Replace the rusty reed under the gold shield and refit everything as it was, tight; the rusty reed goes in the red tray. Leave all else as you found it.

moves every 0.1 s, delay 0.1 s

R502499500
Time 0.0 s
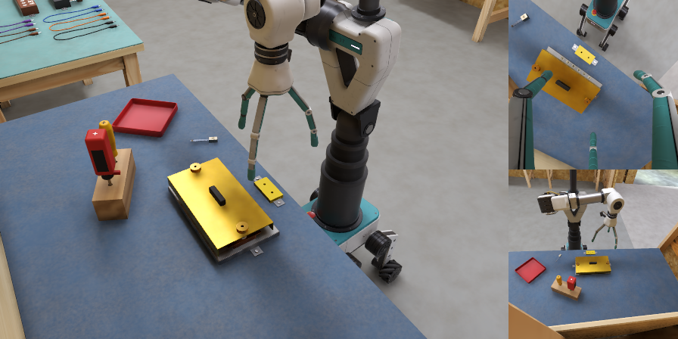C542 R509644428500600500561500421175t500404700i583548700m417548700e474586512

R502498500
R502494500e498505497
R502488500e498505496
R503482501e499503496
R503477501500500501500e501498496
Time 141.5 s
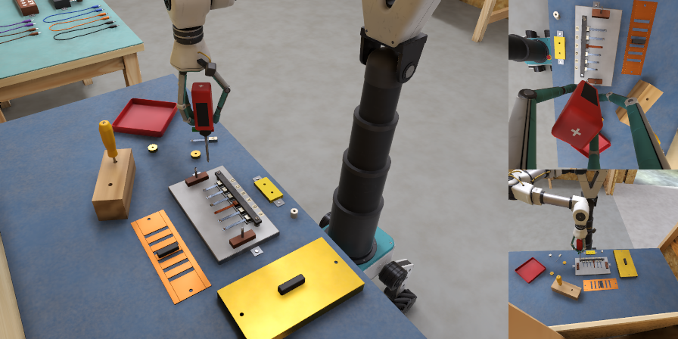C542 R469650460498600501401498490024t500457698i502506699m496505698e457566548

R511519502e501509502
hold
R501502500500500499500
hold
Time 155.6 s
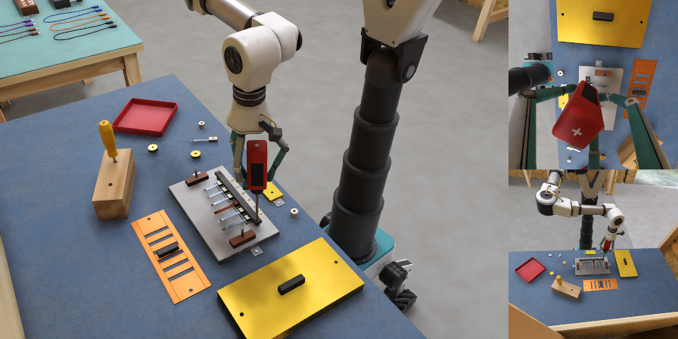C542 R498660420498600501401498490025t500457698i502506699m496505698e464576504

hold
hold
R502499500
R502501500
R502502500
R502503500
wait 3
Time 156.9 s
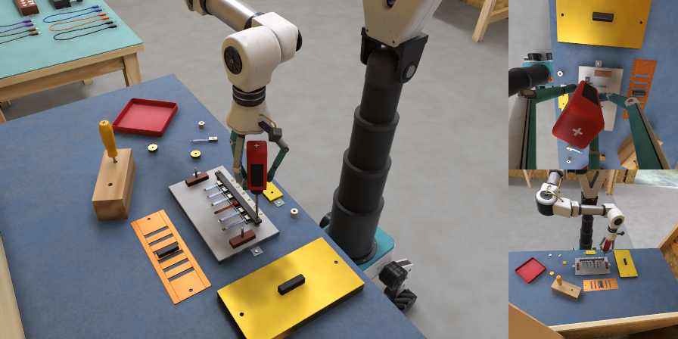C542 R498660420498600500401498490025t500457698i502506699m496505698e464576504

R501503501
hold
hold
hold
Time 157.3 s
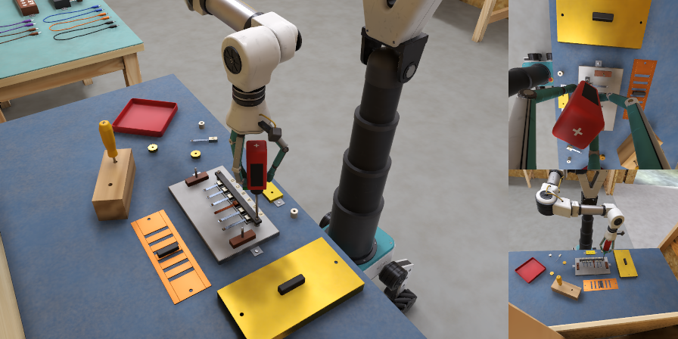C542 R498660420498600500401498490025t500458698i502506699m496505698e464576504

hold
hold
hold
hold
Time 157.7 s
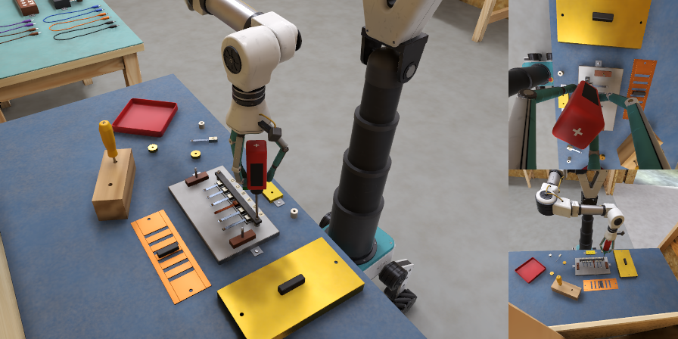C542 R498660420498600500401498490025t500457698i502506699m496505698e464576504

hold
R502503501
hold
hold
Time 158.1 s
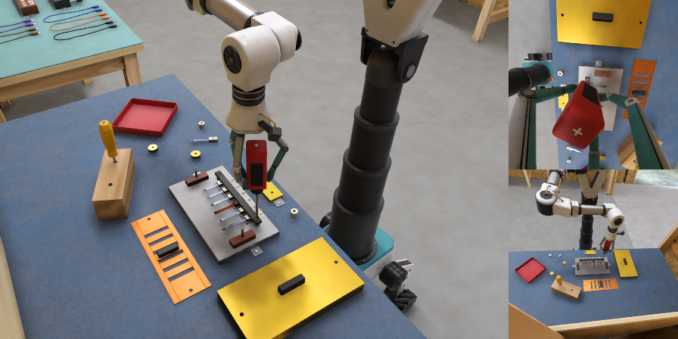C542 R498660420498600500401498490025t500457698i502506699m496505698e464576504

hold
hold
hold
hold
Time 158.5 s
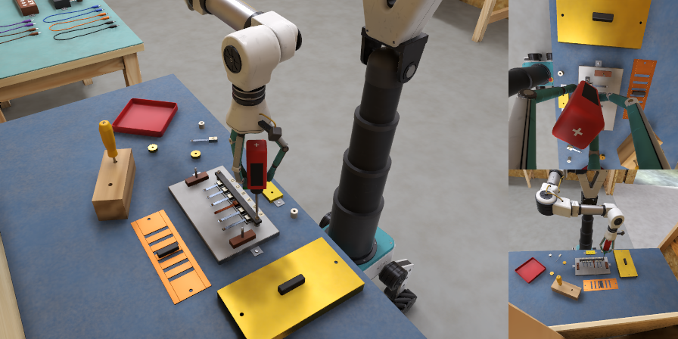C542 R498660420498600500401498490025t500458698i502506699m496505698e464576504

R502503500
hold
hold
hold
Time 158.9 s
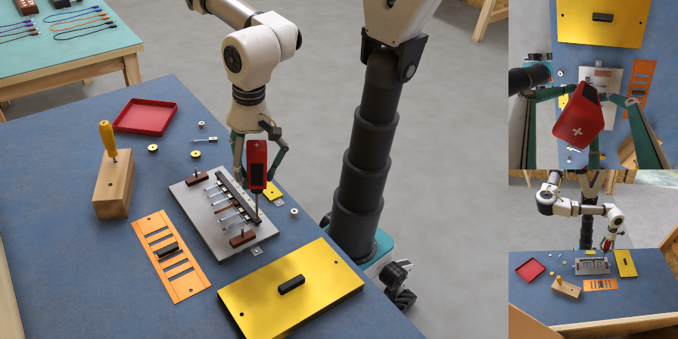C542 R498660420498600500401498490025t500458698i502506699m496505698e464576504

hold
hold
R502503501
hold
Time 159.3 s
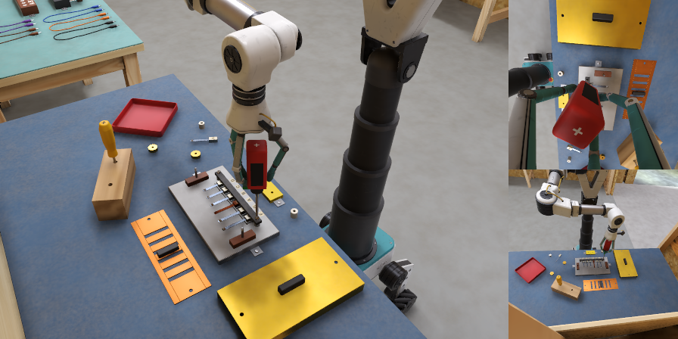C542 R498659420498600500401498490025t500457698i502506699m496505698e464576504

hold
hold
R501503501
hold
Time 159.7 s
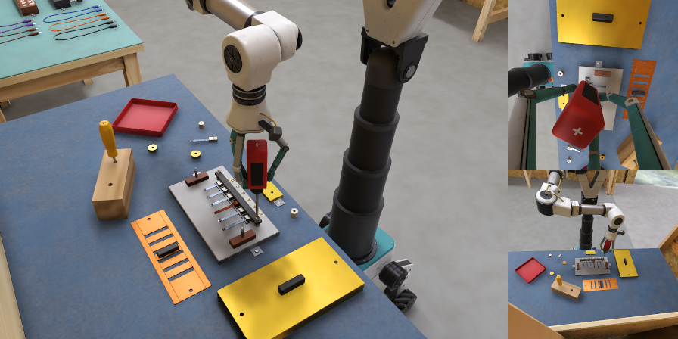C542 R498659420498600500401498490025t500457698i502506699m496505698e464576504

hold
hold
R502503501
hold
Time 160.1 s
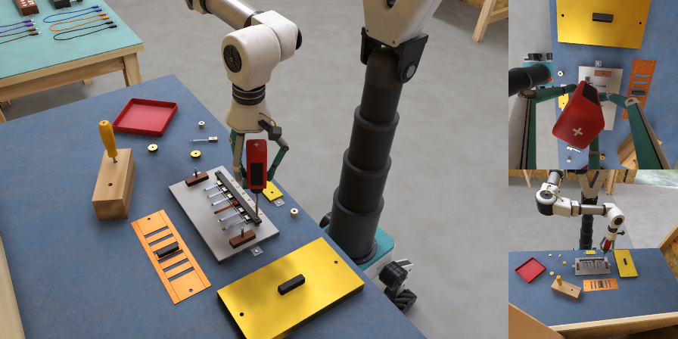C542 R498659420498600500401498490025t500457698i502506699m496505698e464576504

hold
hold
hold
hold
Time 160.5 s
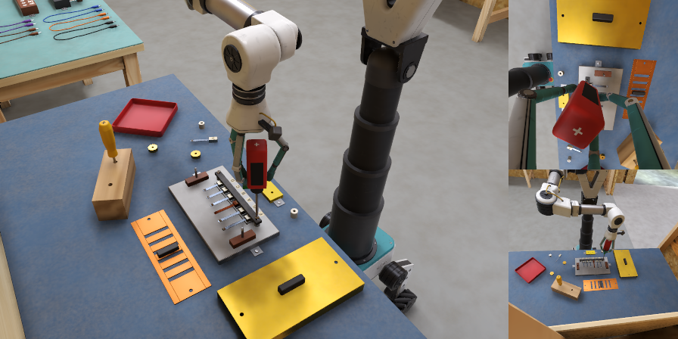C542 R498659420498600500401498490025t500457698i502506699m496505698e464576504

hold
hold
hold
R502501501
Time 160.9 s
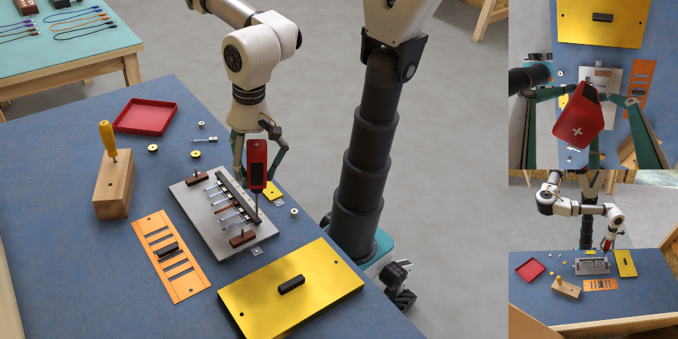C542 R498659420498600500401498490025t500458698i502506699m496505698e464576504

R502499501
R501496501
R500492500
R493486502
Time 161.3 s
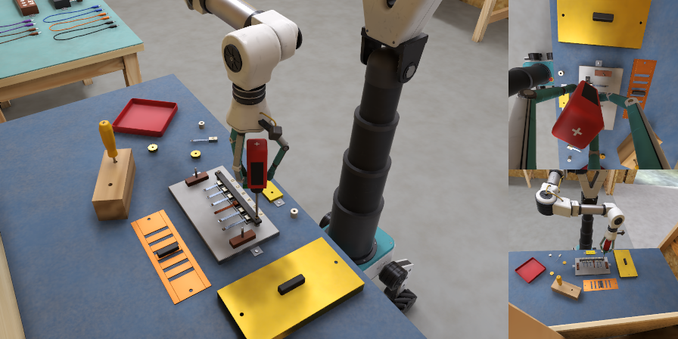C542 R498659421498600501401498490025t500457698i502506699m496505698e464575504

R483482504499499501500
R464482509
R446485512500498500500
R432487515
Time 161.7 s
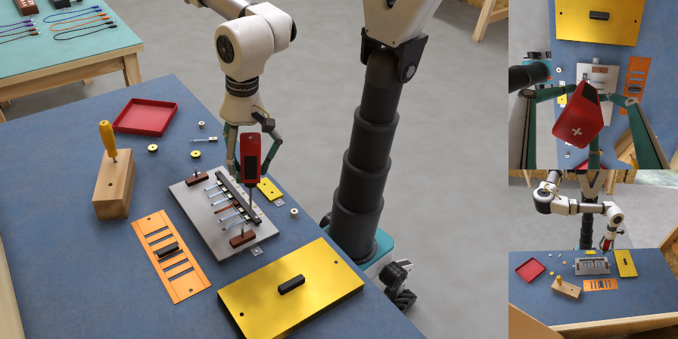C542 R493655421497600500401497489025t500457698i502506699m496505698e462573507

R427487516500498500500e489487533
R426487517500498500500e491488529
R425487517e493489526
R426487517500498500500e494489522
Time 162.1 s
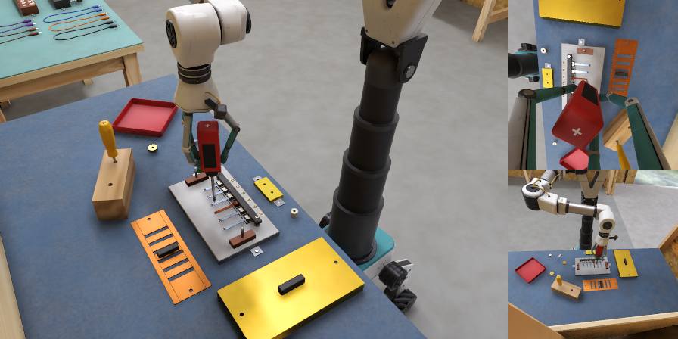C542 R470651427498600500401498487025t500457698i502506699m496505698e459569517

R425487516500498501500
R425487516500498501500
R426487516
R425487517500498501500
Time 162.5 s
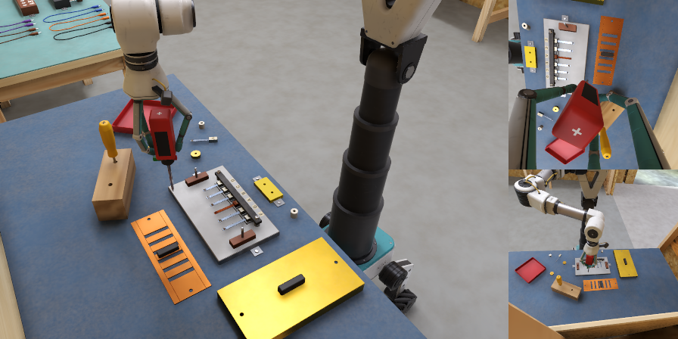C542 R446648433498600500401498485025t500457698i502506699m496505698e457566524

R426488517
R429492516500498501500e501495491
R436498515
R454508510500498501500
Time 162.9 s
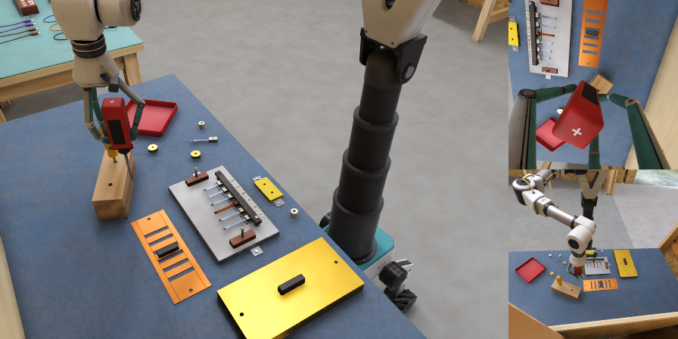C542 R421645439498600500401498483025t500458698i502506699m496505698e457565524

R474515507
R491514503
hold
R502501500
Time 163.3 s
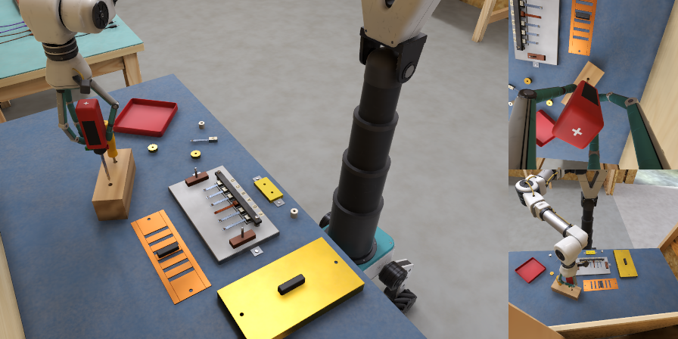C542 R409649442498600500402498482025t500458698i502506699m496505698e458566521

hold
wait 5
R503497500
hold
hold
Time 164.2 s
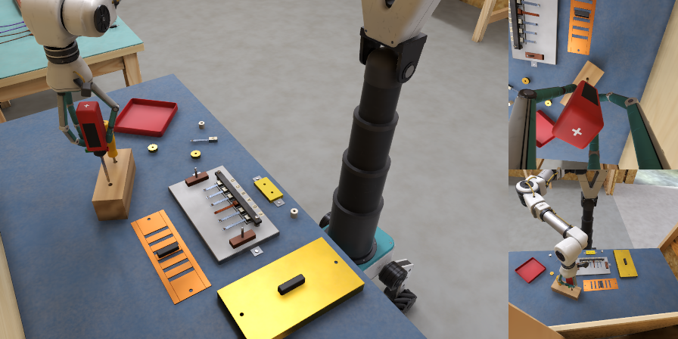C542 R409650441497600500402497482025t500457698i502506699m496505698e458567521

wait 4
R502497500500500499500
R501497499
R501498499
R501501499500500499500
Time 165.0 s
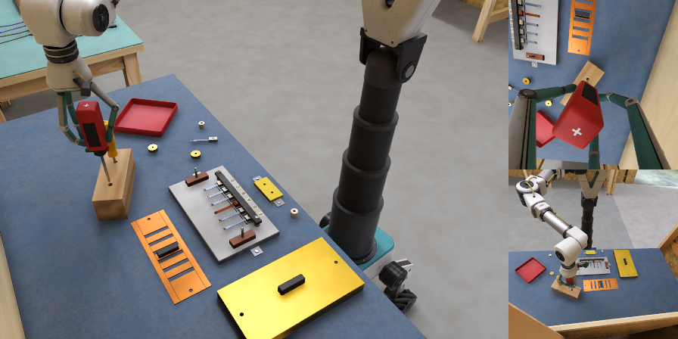C542 R409650441498600500402498482025t500457698i502506699m496505698e458567521

R502503500
R502505500
R502504500
hold
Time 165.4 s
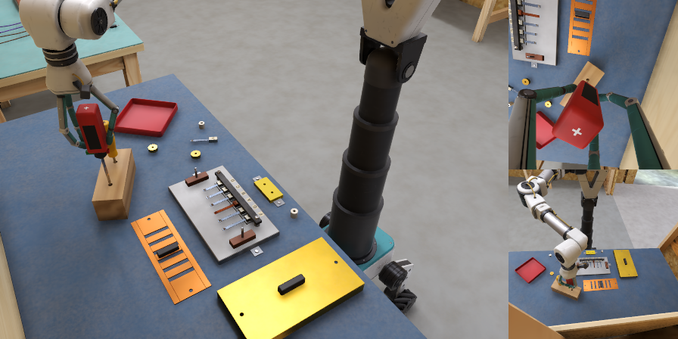C542 R409652441499600500402498482025t500457698i502506699m496505698e458568520

hold
hold
hold
R502505500
R502514500
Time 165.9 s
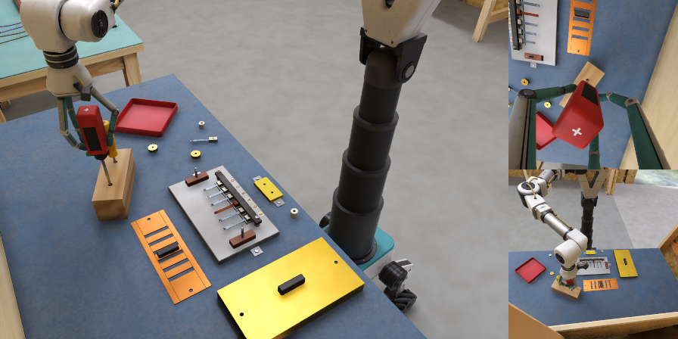C542 R409653441498600500402498482025t500458698i502506699m496505698e458568520

R502523500
R502527500
R502527500
R503525500
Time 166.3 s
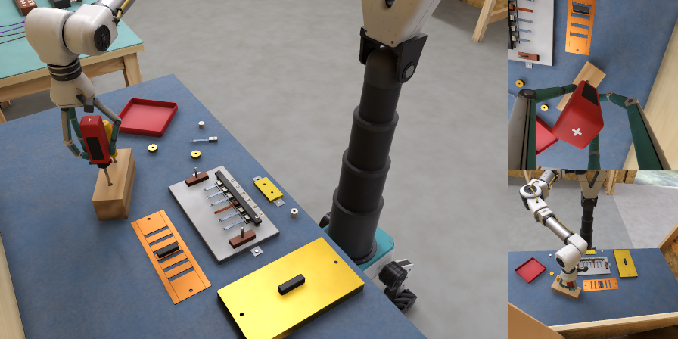C542 R408660441499600500402499482025t500457698i502506699m496505698e459572519

R503519501
R502513501
hold
hold
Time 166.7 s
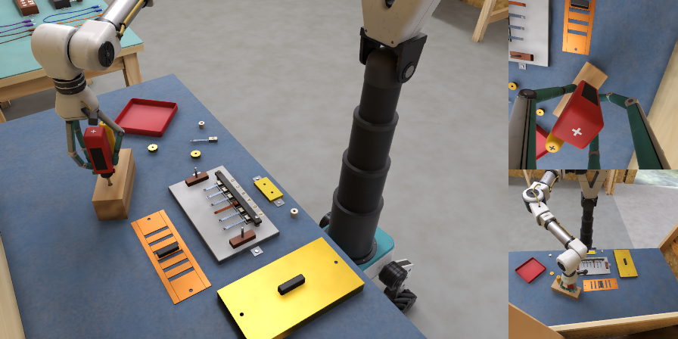C542 R409667441499600500402499482025t500458698i502506699m496505698e460576518

hold
hold
R502498500t500523496i474482485m526483486
R503498500t500501500i500500501m500500501
R503497500t500499500i501500500m499500500
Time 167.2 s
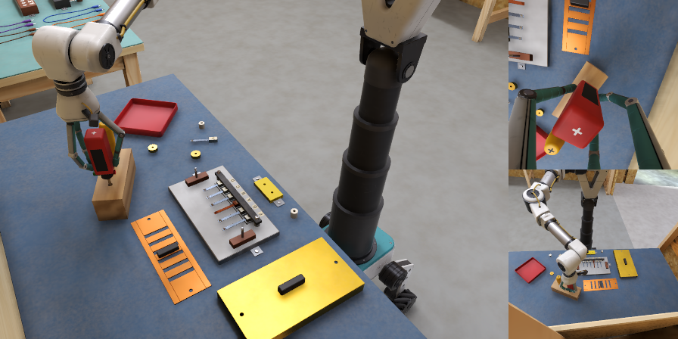C542 R409668441498600500402498482026t500457698i502506699m495505698e460576518

Rt500499500i501500500m499500500
R503496501t500499500i501500499m499500499
Rt500498500i501500499m498500499
R503495501t500492500i512504499m488505500
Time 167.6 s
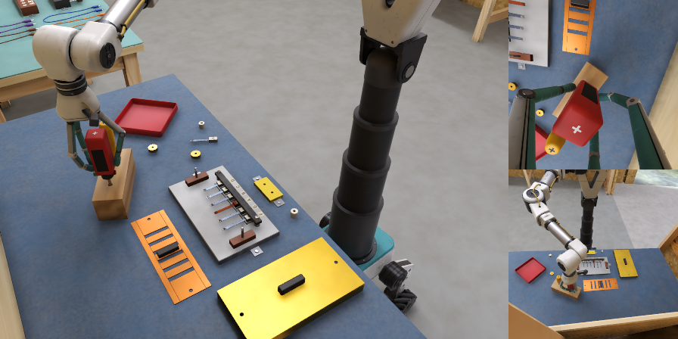C542 R409667441498600500402498482031t500454698i505508700m493507699e460576518

R503493501t500487501i526510499m474512500
R503490500t500484501i530513500m470515501
R503487500t500485501i527514501m476513501
R503484500t500492500m487507500
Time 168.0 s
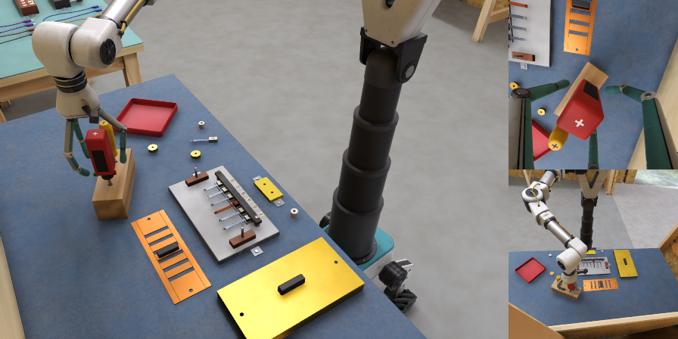C542 R409665441498600500402498482083t500437699i533520699m464521699e459575519

R503481501t500499500i507503500
R503478500t500503500
R503475500t500504500
R503473500t500504500
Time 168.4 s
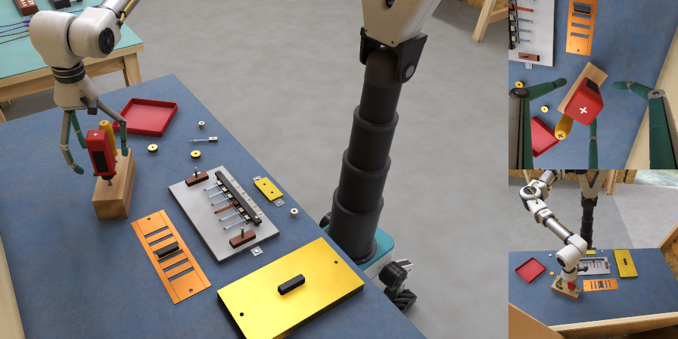C542 R410660441498600500402498482100t500434699i544525699m455526699e459573520

R503473500t500504500
R502473501t500504500
R502473501t500504500
R503473500t500504500e499486502
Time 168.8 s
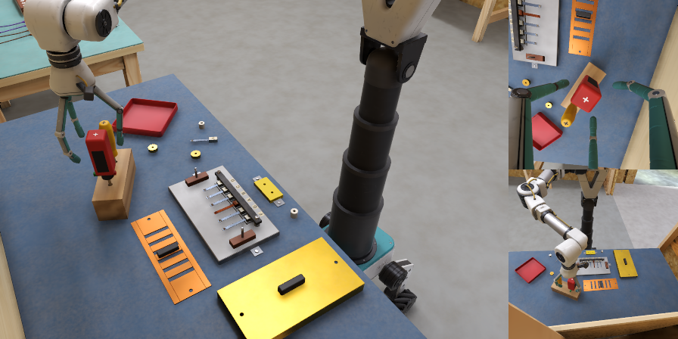C542 R410652442498600500402498482096t500440699i544525699m455526699e458570521

R503475500t500505500
R503476500t500505500
R503479501t500504500
R503482501t500503500
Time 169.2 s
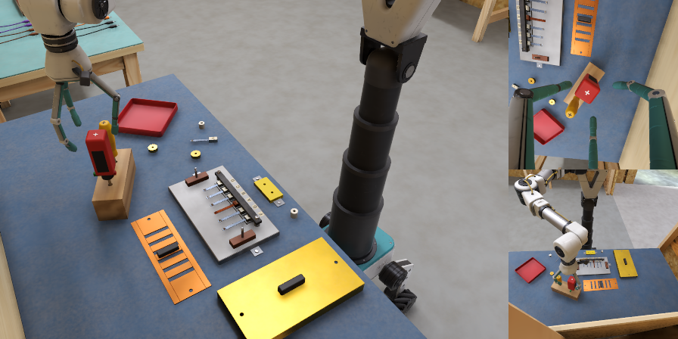C542 R410643442498600500402498482092t500446699i544525699m455526699e457565522

R503485500t500502500
R502489500
R502494500
hold
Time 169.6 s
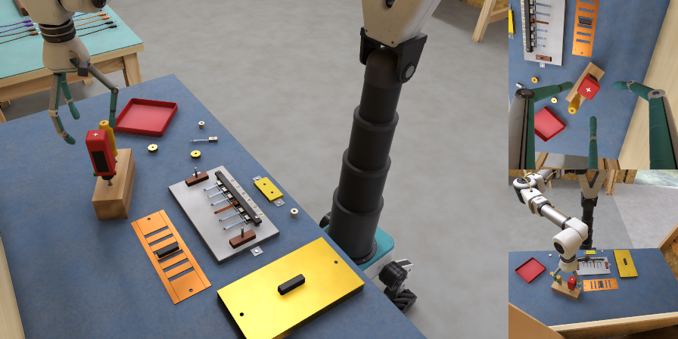C542 R411640442498600500402498482090t500448699i544525699m455526699e457563523

hold
R510496500500490500500t500503500i497499500m503499500
R521494500500479500500t500509500i493496500m507496500
R539493501501461500500t500512500i490494500m511494500
R555494502501446500500t500512500i490494500m510494500e497497522
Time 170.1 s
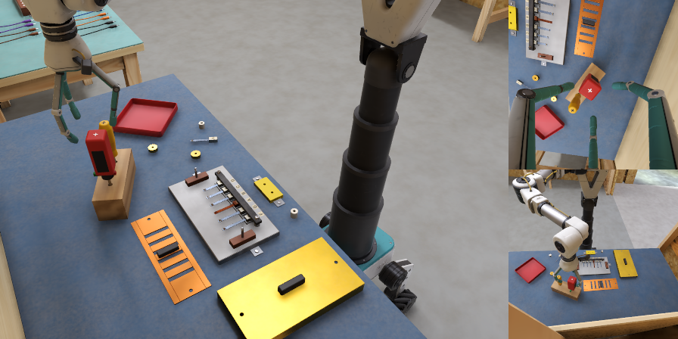C542 R414639442499600500405499469078t500455699i539523699m460523699e457563525

R565499502501436500500t500512500i490494500m510494500e497499521
R569506502501431500500t500512500i490494500m510494500e498500521
R568516502501429499500t500511500i490494500m510494500e499506515
R566525502502428499500t500504499i494497499m506497499e500512510
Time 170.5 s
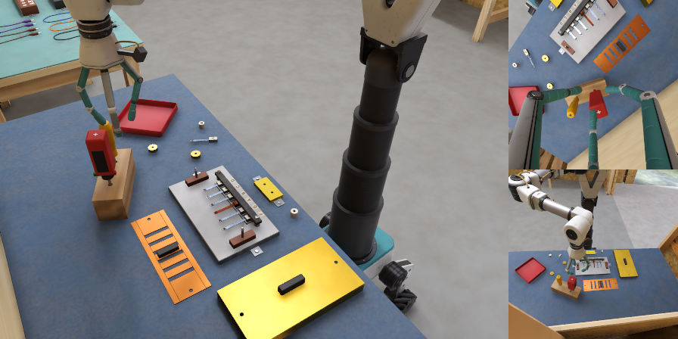C542 R433639442498600499446498416046t500472699i526515700m474515699e456563532

R563533502502428499500t500518494i477487492m523487492e501516506
R562538502501428499500t500502500i498499500m502499500e501517503
R561541502501428499500t500512498i486492496m514492496e501516501
R561542502501428499500t500492503i509506504m490505504
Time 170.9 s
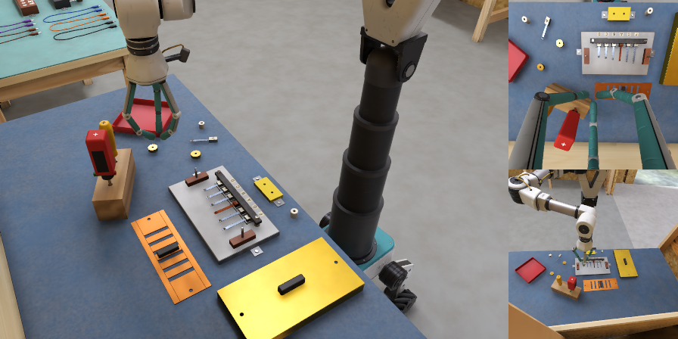C542 R451648442499600500513500401015t500484696i511506696m489506695e456566533

R560542502501428500500t500493502
R561542501501428499500i510506503
R561542502501428499500m497502501e504518488
R560542501500428499500e505517485
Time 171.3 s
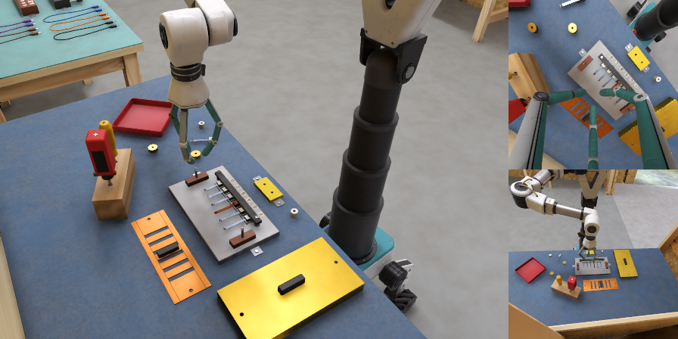C542 R472664442499600500586501449033t500477699i519512699m480511699e457574530

R555544502500429499500e505516485
R547545502500432499500e506517483
R534541502500443500500e505514486
R520533500500457500500e504512491
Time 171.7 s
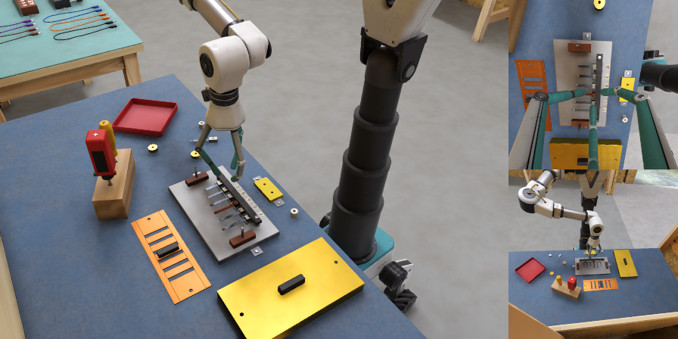C542 R489678443500600501597500524034t500477699i520512699m480512700e459579523

R509521500499474500500e502506496
Re501504500
hold
R501499500500499500500
